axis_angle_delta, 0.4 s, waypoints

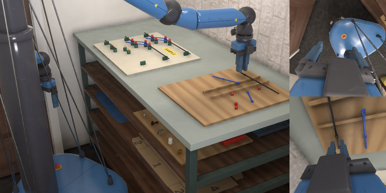R 555 -595 824, 0 0 -100, -91 42 0, 18. L 150 216 596, 0 0 -100, 0 -100 0, 94. Base. Camera -894 -1244 1508, 69 56 -46, 62 -79 -4

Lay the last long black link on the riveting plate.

right position: 0.0 0.0 -1.0
left position: 0.0 0.0 0.0
base: 0.0 0.0 0.0
